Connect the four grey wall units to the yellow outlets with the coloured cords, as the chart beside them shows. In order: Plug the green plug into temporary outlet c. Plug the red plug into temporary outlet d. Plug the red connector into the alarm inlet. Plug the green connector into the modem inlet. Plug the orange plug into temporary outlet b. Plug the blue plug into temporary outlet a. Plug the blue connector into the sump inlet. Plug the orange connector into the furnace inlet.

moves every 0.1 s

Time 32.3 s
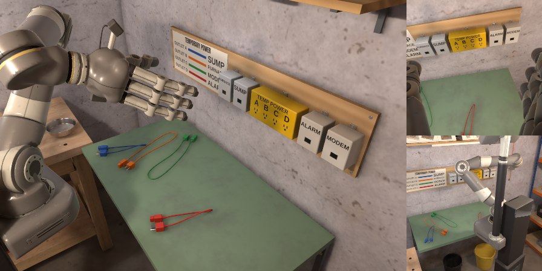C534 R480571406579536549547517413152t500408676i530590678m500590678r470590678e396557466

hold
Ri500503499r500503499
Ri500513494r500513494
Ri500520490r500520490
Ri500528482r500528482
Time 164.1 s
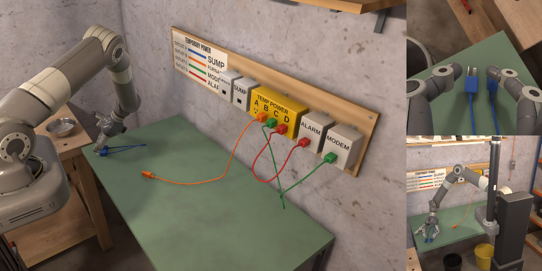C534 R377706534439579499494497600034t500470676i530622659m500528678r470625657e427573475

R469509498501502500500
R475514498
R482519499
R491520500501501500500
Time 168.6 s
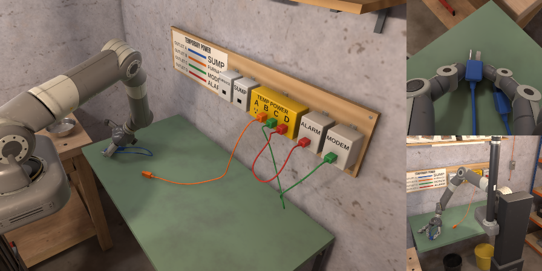C534 R390714534435574513516496599021t500476676i530622660m500521678r470624657e440581469

R507465497501502498500t500519492i500492506m500470486r500493506
R513461492501505495500t500513495i500491507m500479491r500492506
R520461488502508491500t500513496i500492506r500492506
R523468486502510489500t500514495i500492505m500476490r500492506
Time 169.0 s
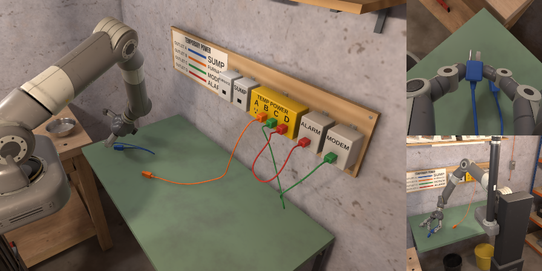C534 R396698532442579520523492597019t500477675i530613667m500520677r470615665e440562462

R523478485502512487500t500517493i500495503m500472487r500492505
R523483485502512487500t500521492i500496502m500468485r500492505
R523484486502512487500t500524490i500494503m500464481r500492505
R523484485502512486500t500526488i500494504m500460478r500492505
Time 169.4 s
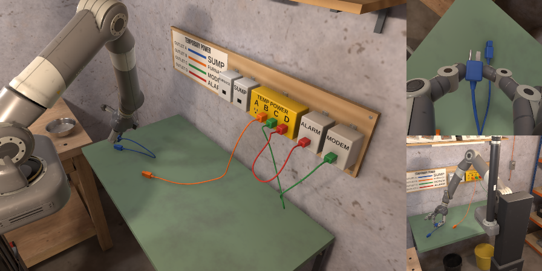C534 R407690526463587532538483591018t500478675i530606671m500520677r470605671e437545452

R523484485502512486500t500529487i500493504m500456475r500492504
R523484486502512486500r500494503
R523484486502512486500t500528487i500498501r500495502
R523484486502513486500i500499500r500496502
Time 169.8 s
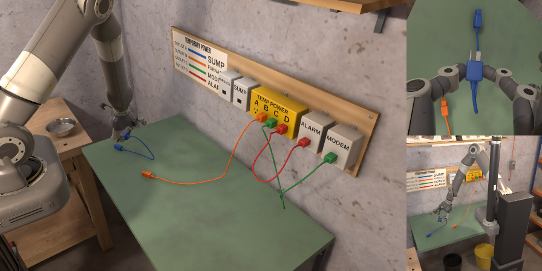C534 R418683519489591540549470582018t500478675i530599675m500520677r470598675e431533444

R523484486502513486500
R522485486502512486500
R521486487501511487500i500497501m500456474e479485497
R513491492501507492500e486492499
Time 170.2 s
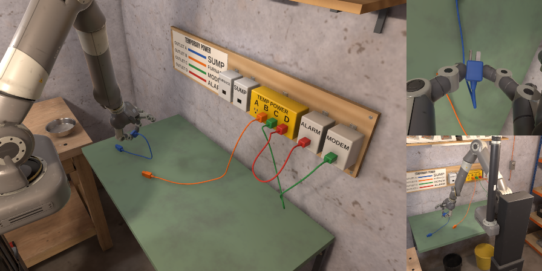C534 R428676513515589543557457570018t500478675i530598675m500519677r470594677e423525440

R504498498e493498502
Rt500526488i500497501m500459477e497500503
Rt500521492i500495502m500466483r500497501
Rt500515494i500493503m500473488r500495502
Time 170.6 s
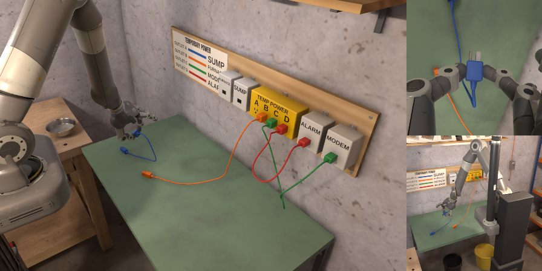C534 R430675513518589543557456569018t500478675i530594676m500520677r470594677e422525441

Rt500512496i500496502m500478491r500496501
Ri500499500r500499500
R501499499500501499500i500503499r500502499
R509494495500505494500e492496499
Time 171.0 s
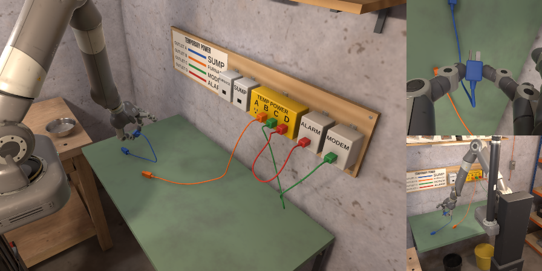C534 R430675513518589543557455569019t500477675i530591678m500520677r470591678e421524441

R518488489501510489500e486493498
R522485486502512487500t500516494i500502499m500474488r500502499e482492500
R523484486503513486500t500519492m500470485r500502499
R524485486502513486500t500522491m500465483
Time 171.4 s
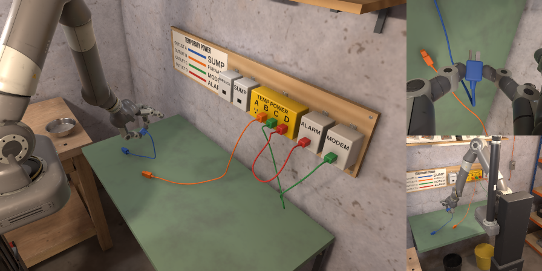C534 R439669507540582540559443557019t500477675i530594677m500519677r470593677e415521440

R524485486502513486500t500525489m500462479
R525485486502513485500t500527487m500458476
R525485486502513485500t500529486m500456474
R527485485502513485500
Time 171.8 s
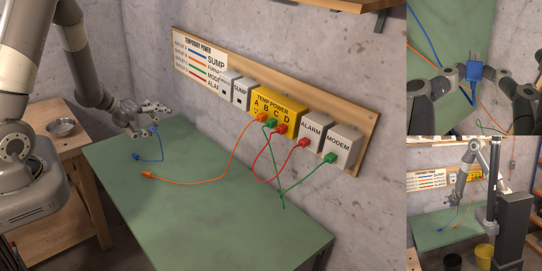C534 R450662501563570533555430544018t500478675i530595676m500519677r470594676e410521443

R532484483502513485500t500528487
R537484480502513486500
R541484478502513486500
R543484477502513486500
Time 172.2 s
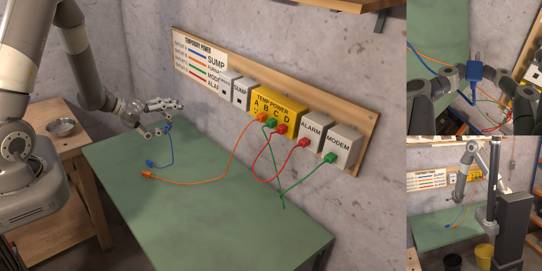C534 R466655492581555522547418532018t500478675i530595676m500519677r470594676e409523447

R544484477502513486500
R545484476502513486500e510512510
R545484476502512486500e512513510
R545484476502512486500e512514512
